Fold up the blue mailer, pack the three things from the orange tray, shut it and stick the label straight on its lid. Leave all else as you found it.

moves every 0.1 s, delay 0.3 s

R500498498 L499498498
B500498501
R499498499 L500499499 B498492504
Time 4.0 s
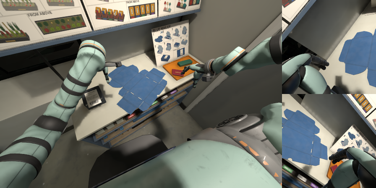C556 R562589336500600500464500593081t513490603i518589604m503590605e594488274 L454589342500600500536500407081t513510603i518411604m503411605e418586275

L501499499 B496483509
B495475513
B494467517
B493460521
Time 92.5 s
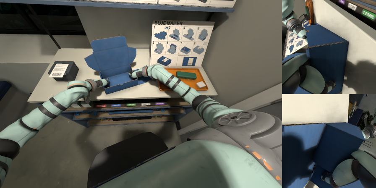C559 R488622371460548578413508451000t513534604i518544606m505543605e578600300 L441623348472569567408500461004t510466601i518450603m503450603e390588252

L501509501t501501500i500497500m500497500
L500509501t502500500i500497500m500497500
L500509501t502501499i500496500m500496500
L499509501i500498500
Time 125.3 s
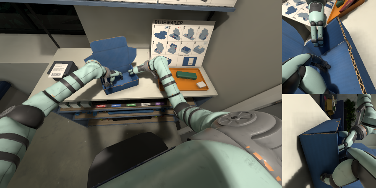C559 R491620367465577553409485462014t514533604i518560605m504559605e557610293 L464626351501600501433501426065t512499604i518422605m503421604e407577273

R500497499496500509500
R500497499497500509500
R500497499497500509500
R500497499496500509500
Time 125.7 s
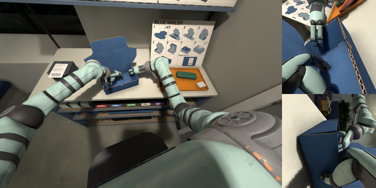C559 R491620367459576551410476462014t513533604i518559605m503559605e557610292 L464626351501600501433501425065t512499604i518422605m503421604e407577273

R500498499496500509500
hold
Rt503525487i499491497
hold
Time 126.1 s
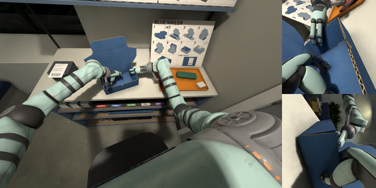C559 R491620368449572547414463464013t513533604i518558605m503559605e556611291 L463626351501600501433501425065t512499604i518422605m503421604e407577273

hold
hold
hold
hold
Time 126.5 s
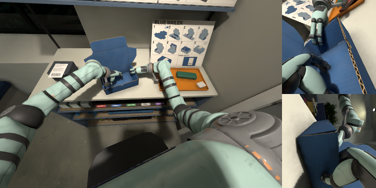C559 R491620368446571546416459465012t512533604i518557605m503559605e556611291 L463626351501600501433501425065t512499604i518422605m503421604e407577273

hold
hold
hold
R498497498497499503500
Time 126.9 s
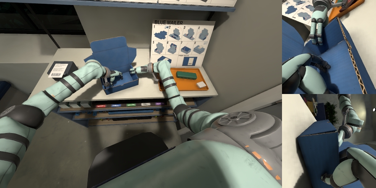C559 R491621368446571546416459465012t512534604i518557604m503559605e556611291 L463626351501600501433501425065t512499604i518422605m503421604e407577273

R497498498494498506500
R497497498493498507500 L499507498
R497497497493498506500 L499508498
hold
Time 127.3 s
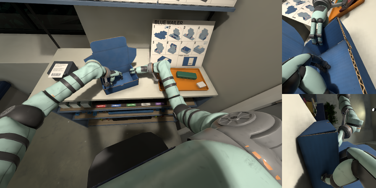C559 R491621368445571544417457465012t512534604i518557604m503559605e556611291 L463626351501600501433501425065t512499604i518422605m503422604e407577273

Rt505524488i500494498m500491496
R497496498499499501500
hold
hold
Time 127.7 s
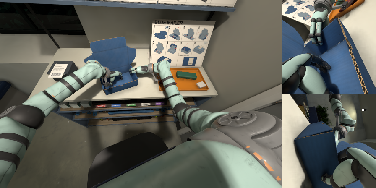C559 R490621367439570537421448467012t511533604i518556604m503559605e555610292 L463627351501600501433501425065t512501604i517424605m503423605e407577273

hold
R498498498502500494500t505521490i500496499m500492497
R497500498503499487500t504517493i500499500m500494497
R497502497503499484500t504514494i500501500m500495497
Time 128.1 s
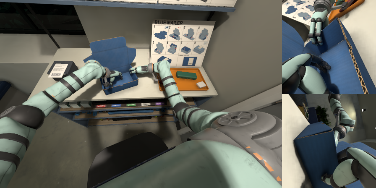C559 R490621367438570536421448467011t511533604i518556604m503559605e555610293 L463627351501600501433501425065t512501604i517424605m503423605e407577273

R496503498503499483500t503512495i500502500m501496498e499495508
R496505498503498482500t504510496i500502500m501497499
R496506498503498482500t504508497i500502500
R497507499503499483500t505507498i499500500m500499500
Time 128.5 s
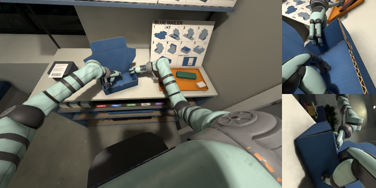C559 R490621367450577538414462465011t511534603i518557604m502558604e557609295 L463627351501600501433501425065t512501604i517424605m503422605e407577273

R497507499503499484500
R498505499502499490500t505506498
R499503499
R499503499i501500500
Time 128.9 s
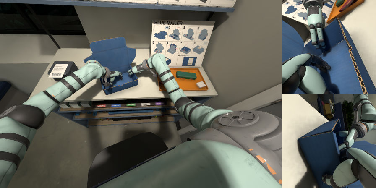C559 R490623368470586542409486462012t510534603i518559604m503558604e557606300 L463627352501600501433501425065t512501604i517424605m503422605e407577274

hold
R499503499499500500500t505510497i500498500
R499502499498500501500t506518492i499492498m500496499
R500501499498500503500t506524489i499488497m500494498
R500501500498500505500
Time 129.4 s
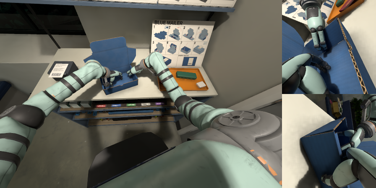C559 R490624368477587544408495461013t511533603i518559604m503558604e557605301 L463627352501600501433501425065t512501604i517424605m503422605e407577274

R499500499497500505500t506524488i500489497m500493498
R499499499497500504500
R498498498498500504500t506523489m500494499
R498498498499500503500
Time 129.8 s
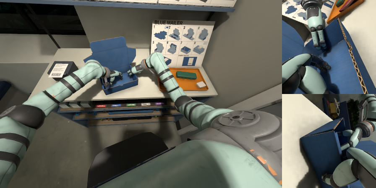C559 R490623368472587542408489461009t512535603i517556604m503557603e557605300 L463627352501600501433501425065t512501604i517424605m503422605e407577274

hold
Ri500493497
hold
R497499498500500500500
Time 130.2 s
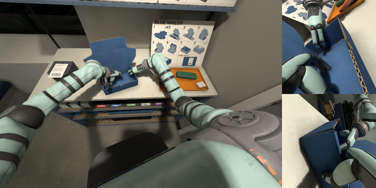C559 R490623368468586539409483462005t512536603i517553603m503554604e557606300 L463627351501600501433501425065t512501604i517424605m503423605e407577273

R497500497506500498500
R497501496512500497500
R497503495514501497500t505523488
R497504495515501497500e496512482
R497505496515501498500
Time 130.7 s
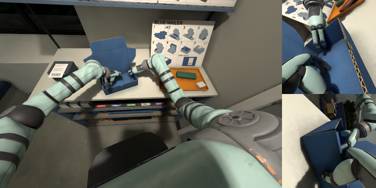C559 R490623368469584545409487461005t513536603i518553603m503554604e557606299 L463627351501600501433501425065t512501604i517424605m503423605e407577273

R498506496513500500500
R498506497508500501500m501496498
Rt504525486i499493498
hold
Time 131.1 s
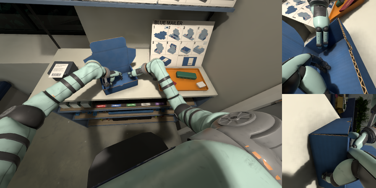C559 R490624368473573563408499462005t512536603i518553603m503554604e557611292 L463627352501600501433501425065t512501604i517424605m503422605e407577274

hold
hold
R498507497503499500500t503520490i500496499m500498499
R497508497t502516493i500499500m500499500
R497509497t502513495i500501501m501500500
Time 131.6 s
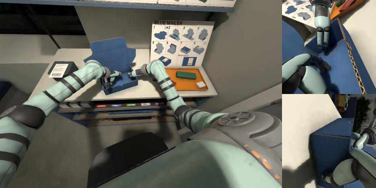C559 R490624368473571565407499462005t512536603i517553603m503554604e557612291 L463627352501600501433501425065t512501604i517424605m503422605e407577274

R497509497t502511496i500502501m500501500
R497510498t503510496i500503501
Rt503510496m500501500
R498511499t503509497m500501501
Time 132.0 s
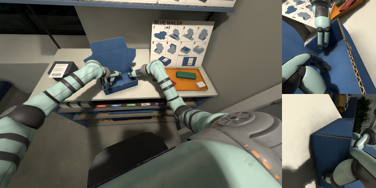C559 R490624368473571565407499462006t511535604i517553603m503554604e557612291 L463627352500600501433501425065t512501604i517424605m503422605e407577274

R498511499t503509497i501502500
Rm500501500
Rt503509497
Ri500501500m500501500
hold
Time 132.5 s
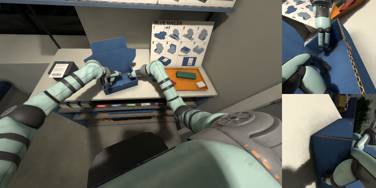C559 R490624368473571565408499462011t510533604i517557604m504555605e557612291 L463627352500600501434501425065t511500604i517423605m503422605e407577275

hold
hold
hold
Rt504509497
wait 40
Rt503509498
R499511500t503503499i500501500m500501500
Rt503494500i500501501m500502501
Rt503488500i500501501m500503501
Rt502488500i500501501
hold
Rt500496500
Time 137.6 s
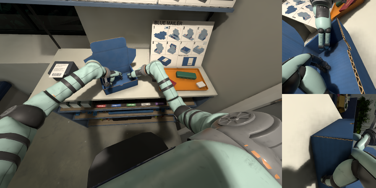C559 R489625368473571565408499462016t511530604i518559605m503557605e557612291 L463627352500600501434501425065t512500604i517423605m503422605e408577275

Rt500499500
hold
Rt500501500
hold
